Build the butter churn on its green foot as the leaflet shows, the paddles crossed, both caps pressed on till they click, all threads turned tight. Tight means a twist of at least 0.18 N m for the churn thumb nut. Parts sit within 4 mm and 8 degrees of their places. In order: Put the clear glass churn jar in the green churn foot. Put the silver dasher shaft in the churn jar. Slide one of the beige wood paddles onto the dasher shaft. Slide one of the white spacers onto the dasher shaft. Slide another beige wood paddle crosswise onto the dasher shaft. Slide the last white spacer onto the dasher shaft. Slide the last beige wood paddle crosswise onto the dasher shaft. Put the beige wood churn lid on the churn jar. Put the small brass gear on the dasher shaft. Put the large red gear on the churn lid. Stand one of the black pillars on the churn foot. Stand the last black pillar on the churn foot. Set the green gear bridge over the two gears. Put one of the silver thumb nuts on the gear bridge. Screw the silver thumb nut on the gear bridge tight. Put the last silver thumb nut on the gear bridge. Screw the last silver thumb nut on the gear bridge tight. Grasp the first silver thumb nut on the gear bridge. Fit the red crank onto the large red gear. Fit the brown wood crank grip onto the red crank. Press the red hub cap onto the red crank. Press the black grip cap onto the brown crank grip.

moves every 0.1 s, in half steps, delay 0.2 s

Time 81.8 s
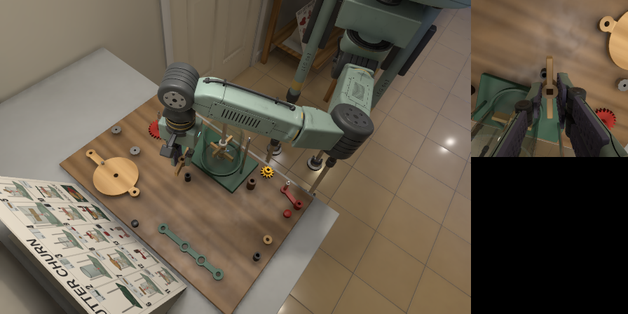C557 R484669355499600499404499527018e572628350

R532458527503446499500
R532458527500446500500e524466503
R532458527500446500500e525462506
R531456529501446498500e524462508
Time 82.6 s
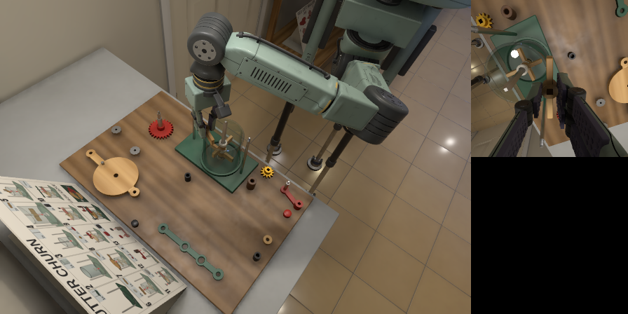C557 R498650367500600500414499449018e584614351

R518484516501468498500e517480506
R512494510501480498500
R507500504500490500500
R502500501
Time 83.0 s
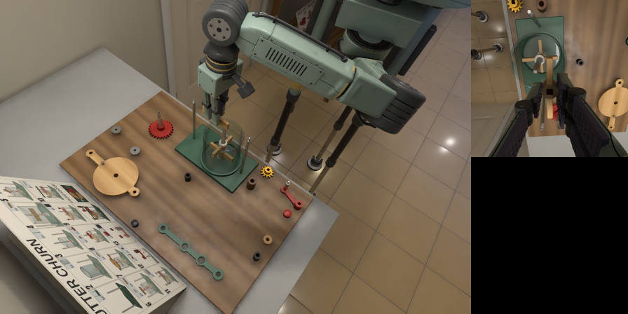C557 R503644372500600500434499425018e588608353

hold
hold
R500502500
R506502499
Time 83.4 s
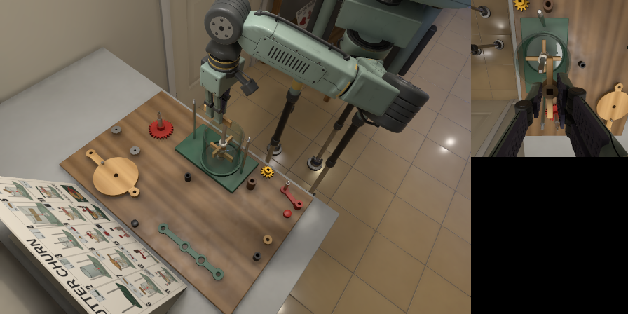C557 R504644373500600500438499422018e589607353

R510504499
R510504499
R509504501
R509502501501502498500
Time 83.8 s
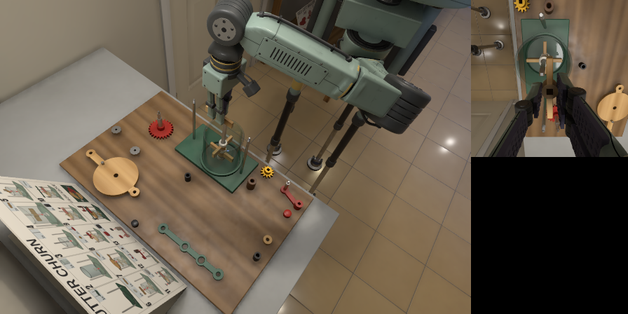C557 R506644372500600500438499422018e590607353

R509502501
R509504501
R510506499
R510506499
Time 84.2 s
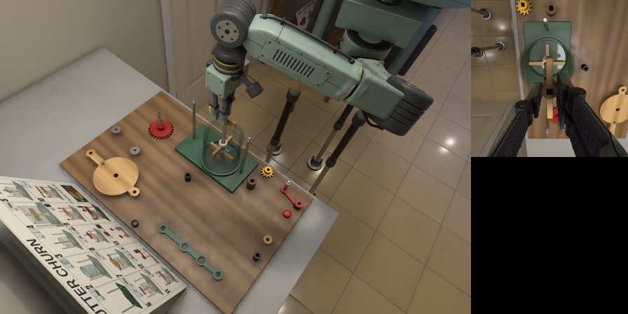C557 R507645373500600500437500422018e592608352

R507506500
R504508500
R503508499
R502510501
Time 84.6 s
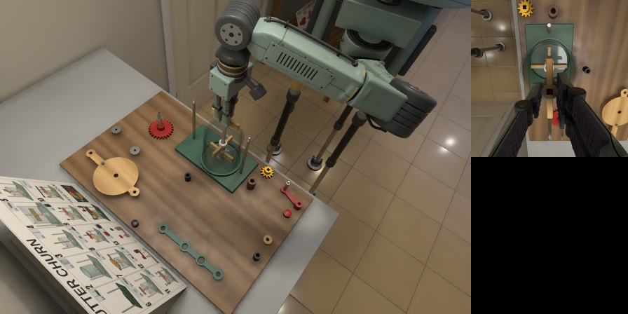C557 R509646372500600500437500422018e594609351

R500510500
R500510500
R500508500
hold
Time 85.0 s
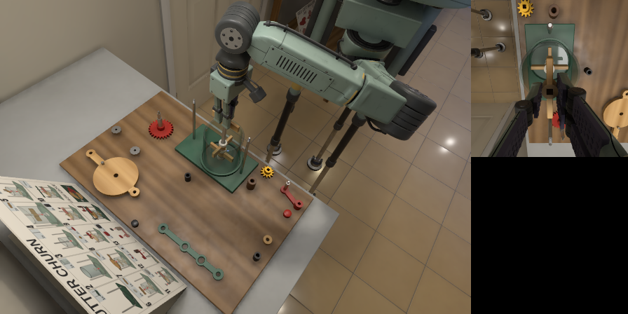C557 R509649373500600500437500422018e594610351

hold
hold
R500516500e506502499
R500534500e508508495
R500550500
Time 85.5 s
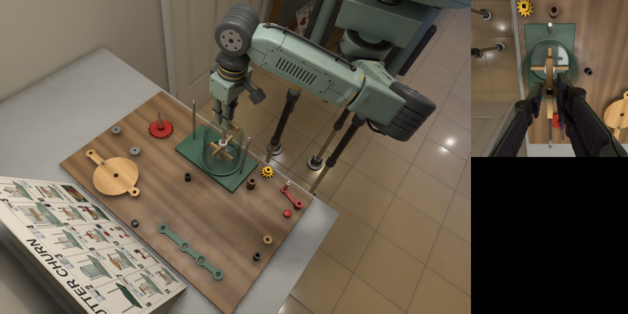C557 R509649373500600500437500422018e594610350

R500558500
R500562500
R501558498e506524490
R500544500e504516493
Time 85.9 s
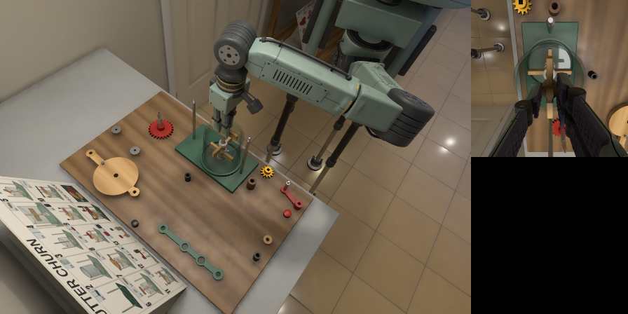C557 R509659373500600500437500422018e595614349

R502528501e503512495
R500514500e502506497
R500504500
hold
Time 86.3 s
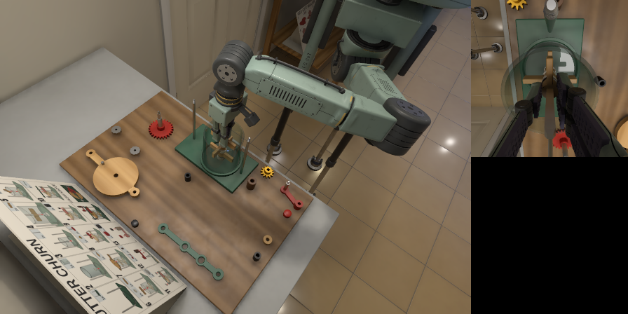C557 R510669373500600500437500422018e595618347

hold
R500502500500502500512
hold
R500502500500500500500
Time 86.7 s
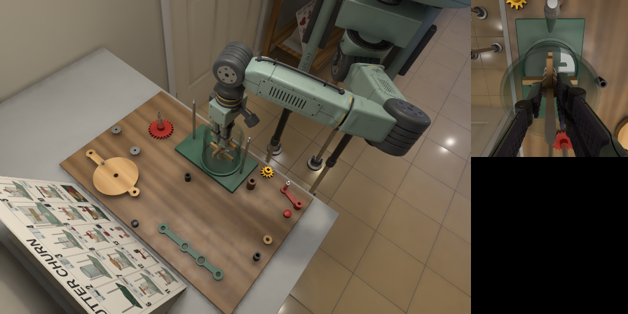C557 R510669373500600500437500422018e595618347

hold
hold
hold
R500490500
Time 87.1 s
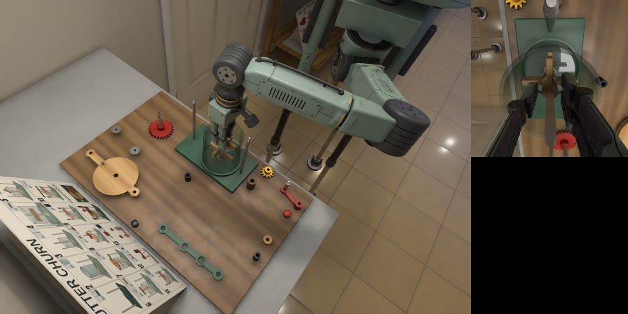C557 R510670373500600500437500423030e595619347

R500472500
R500452500
R500434500e499468513
R500424500e498462518
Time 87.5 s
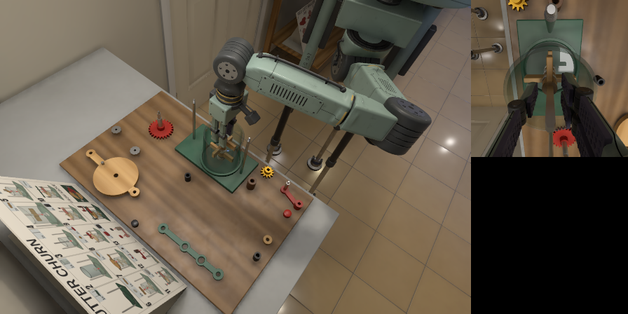C557 R510666373500600500437500423030e595618347

R500424500e497464517
R500440500
R500456500
R499474502
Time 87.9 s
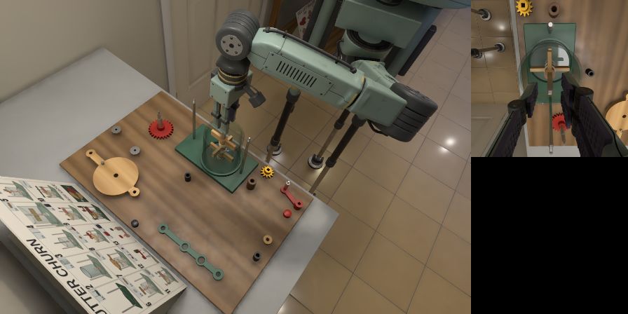C557 R510650373500600500437500423030e595611350

hold
hold
hold
hold
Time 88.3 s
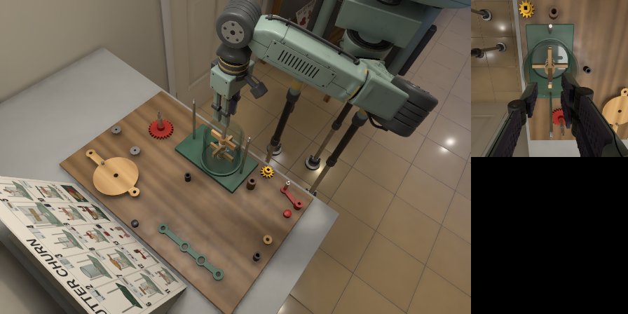C557 R510645373500600500437500423030e594608352

hold
B501496500
B502490500
B504482500
B506475500
B507470500
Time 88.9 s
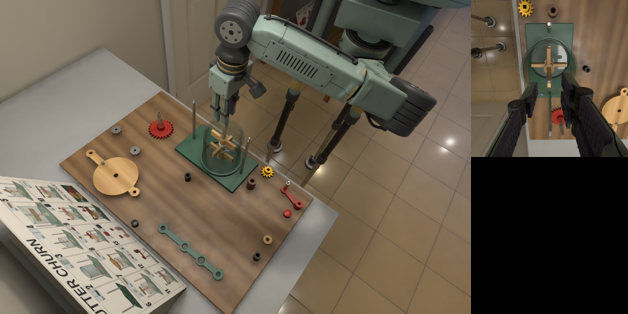C557 R508645373500600500437500423030e592608352

B508466500
B509462500
B509460501
B509461501
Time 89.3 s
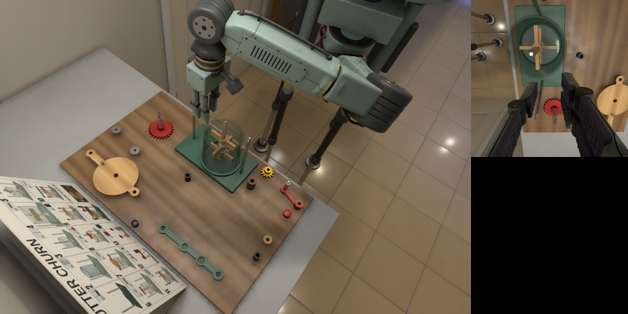C557 R495645375500600500437500423030e580608354

B509462500
B509464500
B507468500
B506473500
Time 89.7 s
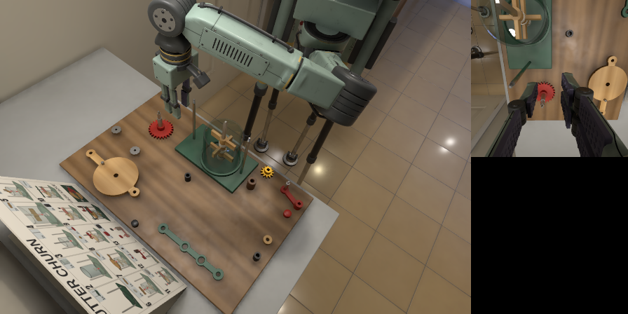C557 R478645377500600500437500423030e562608356

R503498499 B505479500
B504487500
B502494500
hold
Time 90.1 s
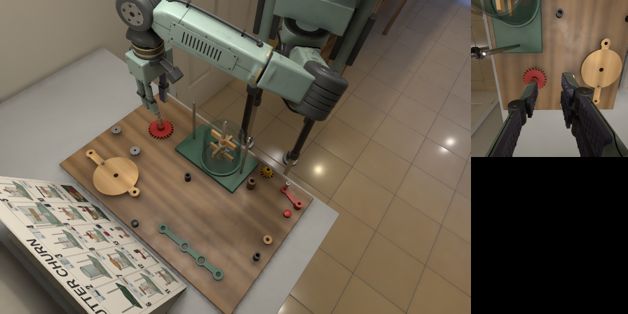C557 R466646379500600500437500423030e550608358

hold
hold
hold
R486500496500500500510
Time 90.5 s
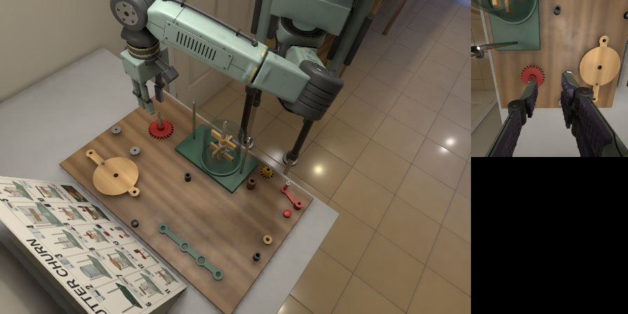C557 R464645379500600500437500423030e549608358

R468504491
R451520488
R440540486
R431552482e443522504
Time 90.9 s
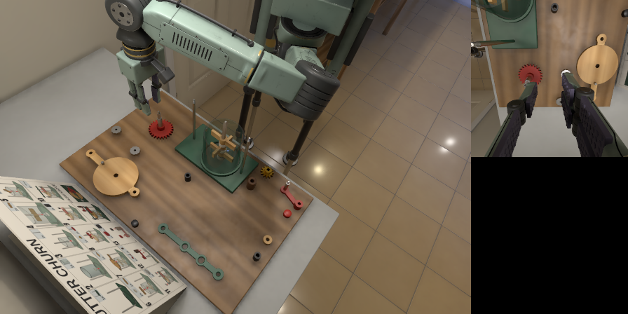C557 R461646378500600500437500422034e546609359

R420560480e436526507
R418560479e433532510
R418562479e433536512
R418562479e433538517
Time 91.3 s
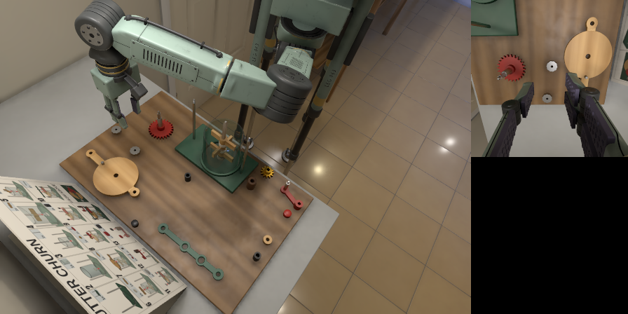C557 R449654375501600501437501423040e533614359

R420562480e432536521
R429556481
R441548484
R460538489
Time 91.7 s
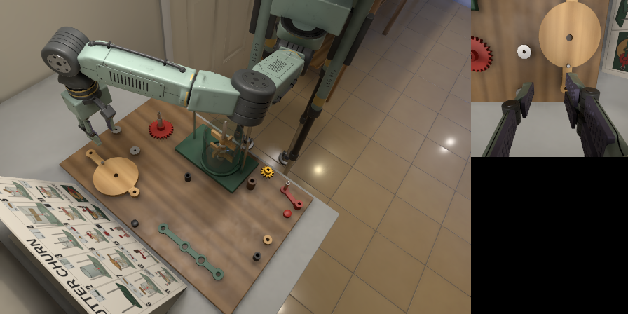C557 R429670370501600501437501423040e517622363

R476528492
R490514496
R497504501
hold
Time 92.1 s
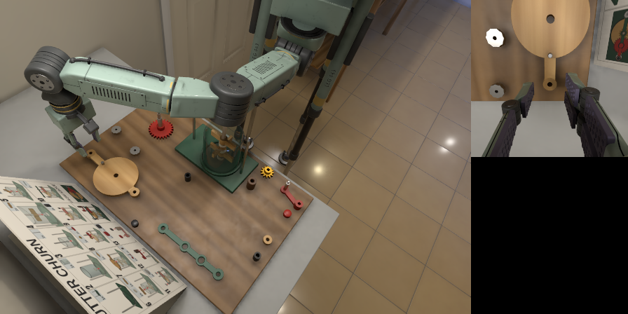C557 R419678368501600501437501422040e509628367

hold
R504518498
R508540495
R510558492e517524485
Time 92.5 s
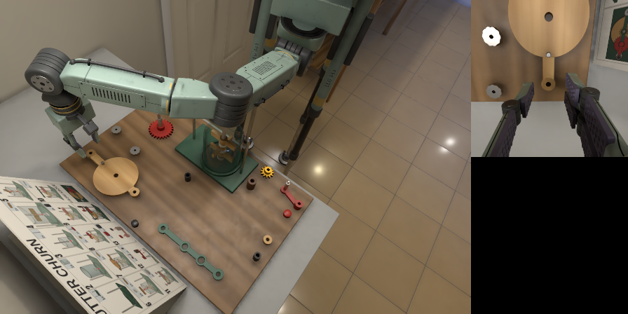C557 R419679368500600500437500423040e509628367

R510564495499502502500e512524484
R507552497e507522488
R503538499500500500500e503516495
R500520500
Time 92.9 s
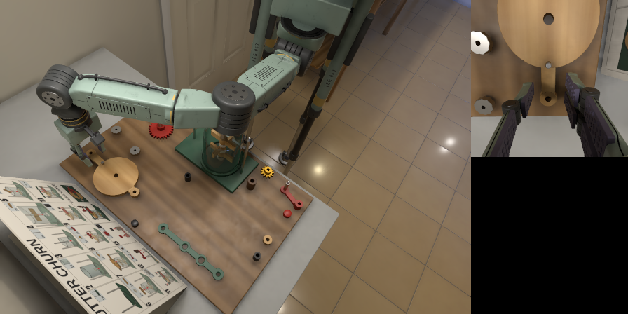C557 R421690367500600500436500423040e511633364

hold
hold
R500500500500500500470
R500500500
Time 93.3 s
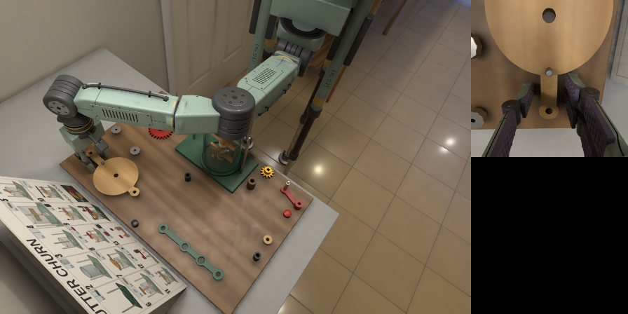C557 R421695367500600500436500423040e511635363

hold
hold
hold
hold
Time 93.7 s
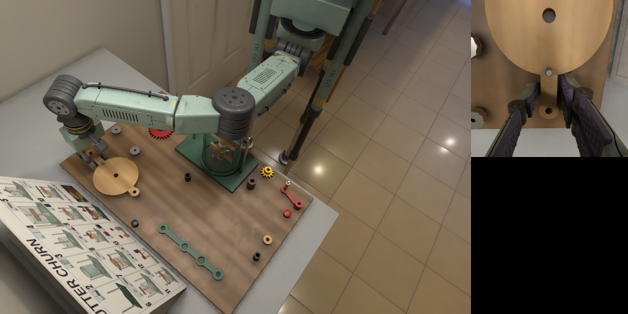C557 R421695367500600500436500423026e511635363

hold
hold
hold
hold
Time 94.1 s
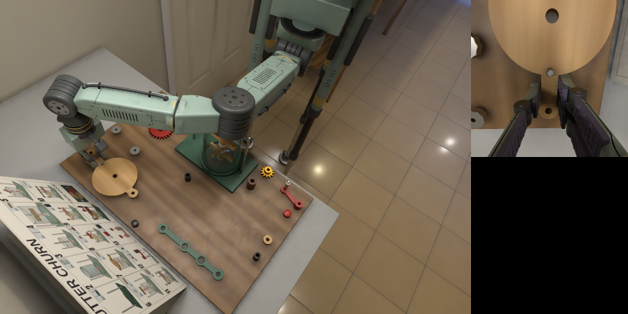C557 R421695367500600500436500423020e511635363

R509482501
R519462503
R541444509
R561440515e556460479
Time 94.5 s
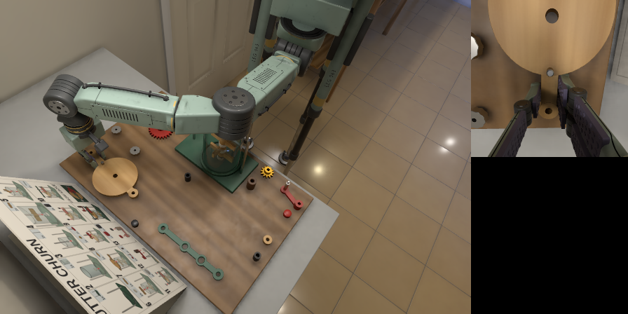C557 R422694367500600500436500423020e512634363

R578434516e572452476
R582434516
R585434518
R585434518
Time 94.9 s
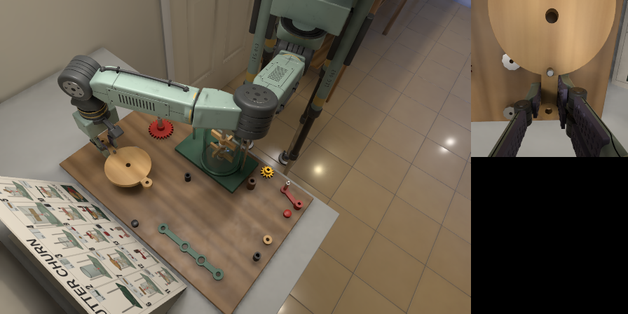C557 R432683369499600499436499423020e524626358

R585434518501498498500e573460494
R585434518e572460498
R584434520e570464502
R585434518e569468503
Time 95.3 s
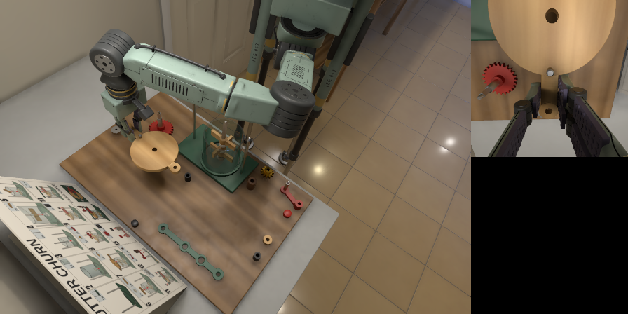C557 R452667373498600499437498422020e541618355

R587432519e571470507
R587436519e570474509
R583452519e567482509
R579470517e564492507
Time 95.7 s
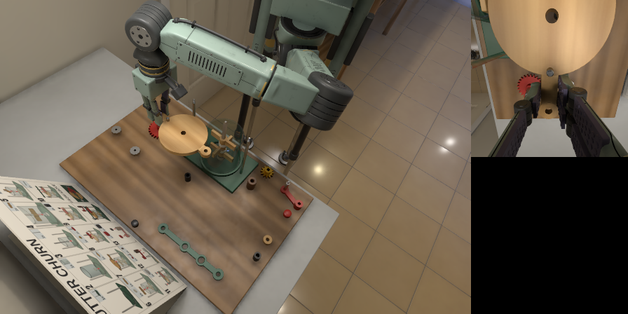C557 R470653377498600499437498422020e557611356

R561488512e549500505
R540500508
R518504505
hold
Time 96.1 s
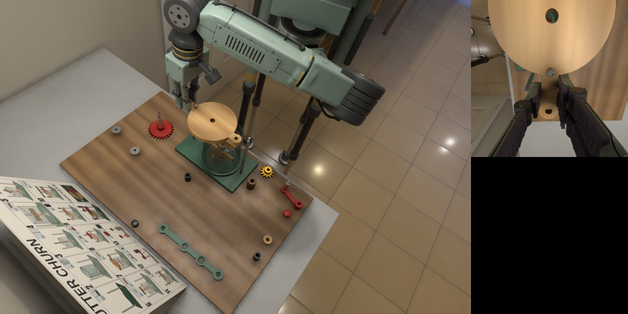C557 R487646381498600499437498422020e571610358

hold
hold
R502500501
R505502503498498499500
R508502505
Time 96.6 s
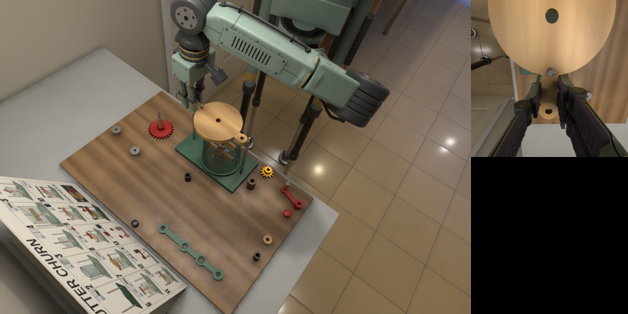C557 R489646381499600500437499422020e573610357

R509502508499498497500
R507502507
R507504507500498500500
R507504507500498500500
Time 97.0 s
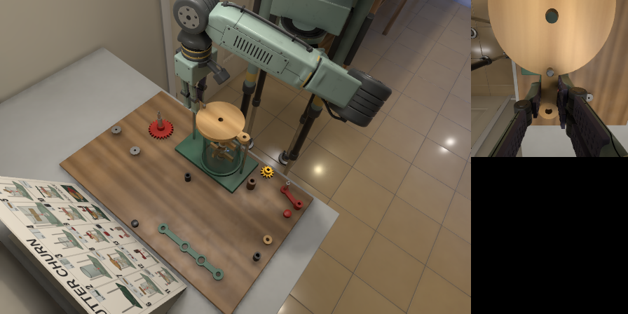C557 R490647382500600499438499422020e574610358

R508502505
R508502505498498499500
R508506505
R506508506
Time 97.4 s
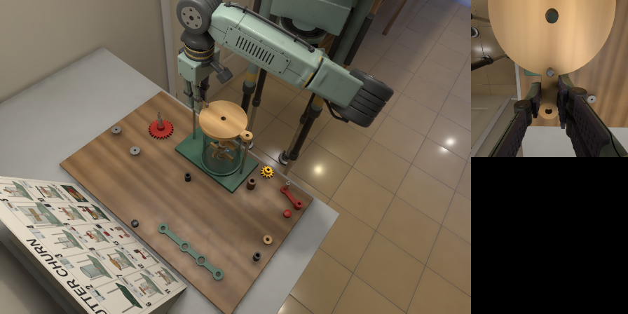C557 R492648384500600499439500421020e575610358

R503508502
R502510501
R500510500
R500510500
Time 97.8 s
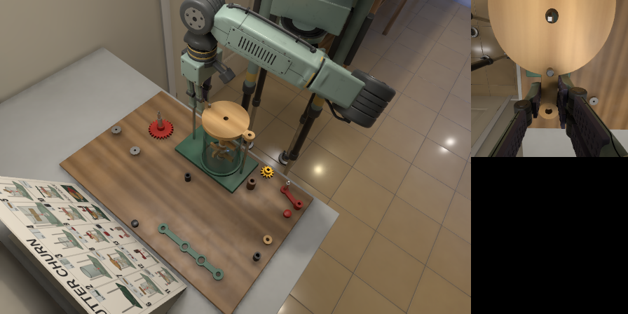C557 R493650385500600499440499420020e576611358

R500510500
R500510500
R500510500
R500510500e503498502
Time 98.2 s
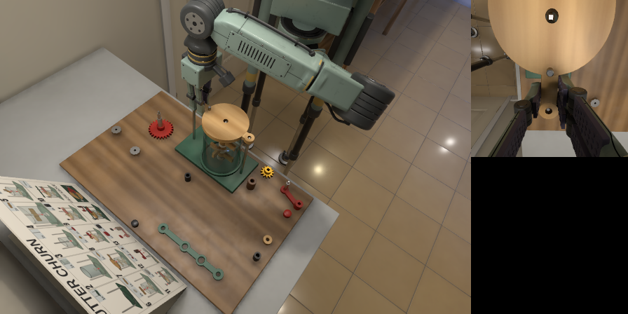C557 R493652385500600499440499420020e576612357

R500510500
R500510500
R500510500
R500510500
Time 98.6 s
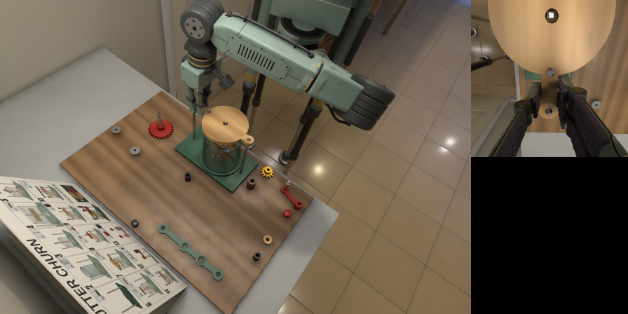C557 R493654385500600499440499420020e577612357

R500510500
R500510500
R500510500
R500510500
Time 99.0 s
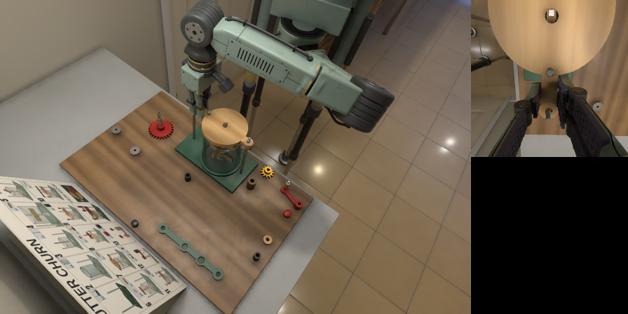C557 R493657385500600499440499420020e577614357

R500510500
R500510500
R500510500
R500510500
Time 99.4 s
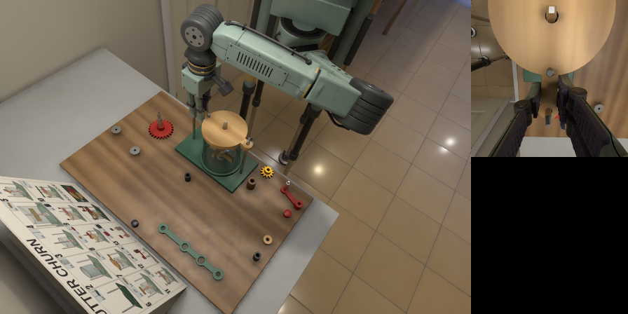C557 R493659385500600499440499420020e577615356

R500510500
R500510500
R500510500
R500508500
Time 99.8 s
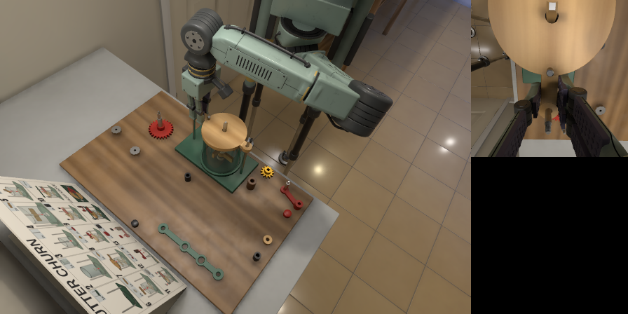C557 R493661385500600499440499420020e577616356

hold
hold
R500502500500500500512
hold
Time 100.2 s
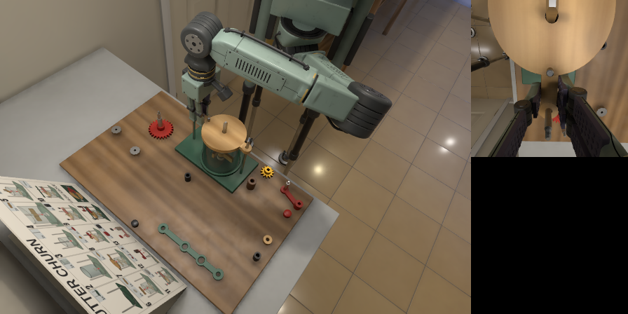C557 R493663385500600499440499420020e577617355

hold
hold
hold
hold
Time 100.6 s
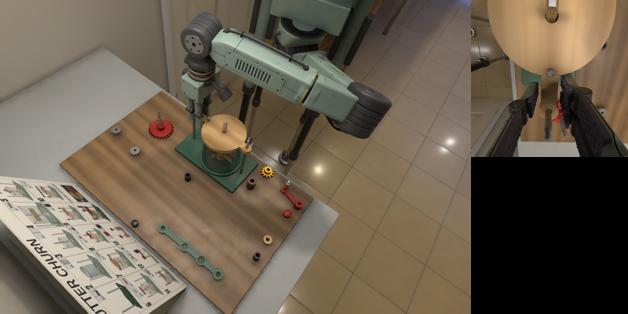C557 R493663385500600499440499420032e577617355

R500490500500500500504e502490504
R501472498e503482507
R509450496e508480510
R521438492e519482512
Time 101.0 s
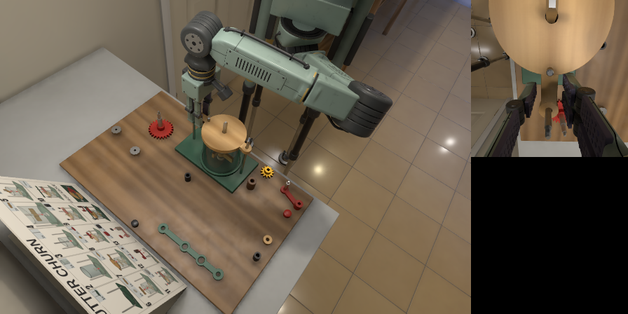C557 R493662385500600499440499420036e577616356

R541436483e538488515
R564442474e558500517
R582458467e576516517
R593478462e594514531
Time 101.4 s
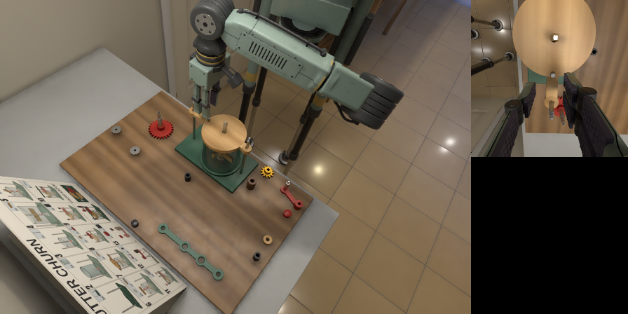C557 R500649382500600499440499420036e581612358

R597494459501500498500e603510543
R599500459e606506557
R590510462e593508559
R577530468e581510558
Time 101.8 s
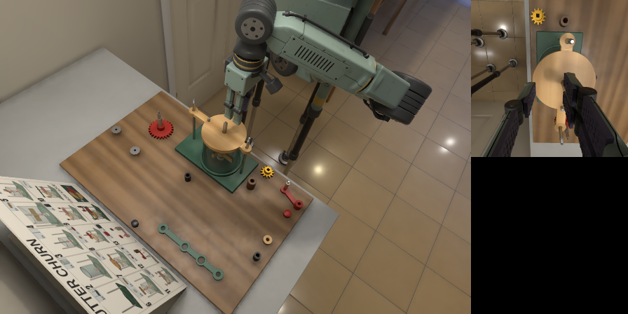C557 R520644374500600499440499420036e601615365

R564554474e570514554
R552576478e560510554
R539590482e550524541
R529600488500500500500e537544521
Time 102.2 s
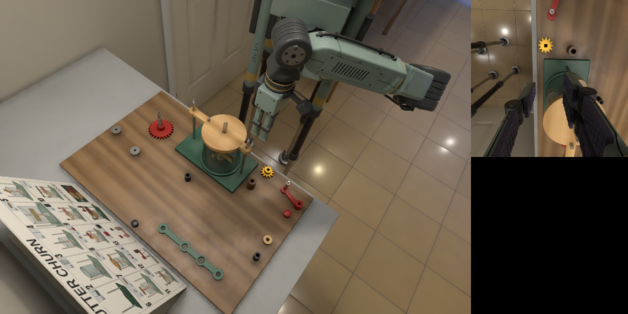C557 R536653368500600500440500420036e619618377

R517596492e526550507
R512586496e518544505
R508566498e512534503
R506546499
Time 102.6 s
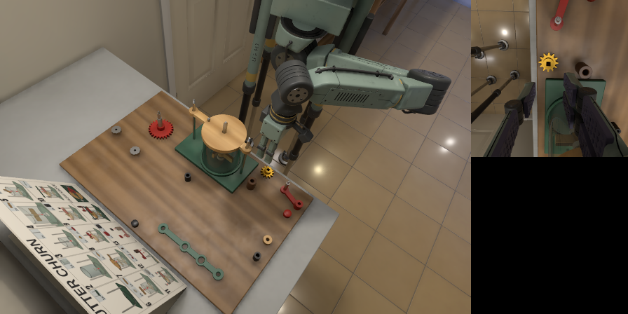C557 R541672365500600500440500420036e628626383

R503526499
R501510498
hold
R500500500
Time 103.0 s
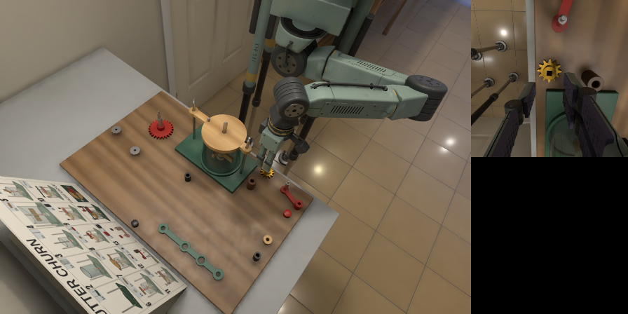C557 R542683365500600500440500420036e630632383

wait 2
R505512496
R509526494
R510536492
R509538494
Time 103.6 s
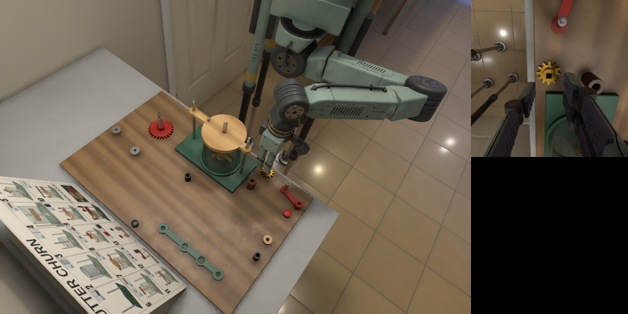C557 R543685364500600500440500420036e630633384

R505532496
R503524499e505508503
R500512500e502500501
Re500498500
